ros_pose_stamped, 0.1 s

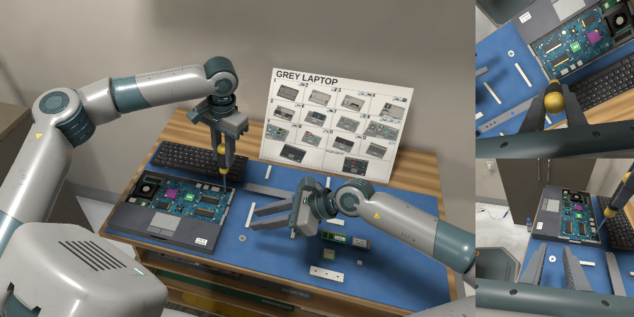R 467 -183 940, 15 78 -61, 98 -19 -1, 32. L 620 -82 995, 0 0 -100, 53 85 0, 29. Base. Camera -56 -180 1696, 69 6 -72, 8 -100 0
right_pose: {position: {x: 0.4672, y: -0.1833, z: 0.9400}, orientation: {x: -0.694, y: -0.569, z: -0.338, w: 0.283}}
right_gripper: {position: 0.0319}
left_pose: {position: {x: 0.6199, y: -0.0822, z: 0.9947}, orientation: {x: -0.277, y: -0.961, z: 0.001, w: 0.001}}
left_gripper: {position: 0.0286}
base: {forward: 0.0000, left: 0.0000, turn_left: 0.000}

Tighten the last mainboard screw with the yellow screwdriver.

right_pose: {position: {x: 0.4674, y: -0.1832, z: 0.9399}, orientation: {x: -0.694, y: -0.569, z: -0.338, w: 0.283}}
left_pose: {position: {x: 0.6195, y: -0.0823, z: 0.9995}, orientation: {x: -0.388, y: -0.922, z: 0.001, w: 0.002}}
left_gripper: {position: 0.0196}
base: {forward: 0.0000, left: 0.0001, turn_left: 0.000}
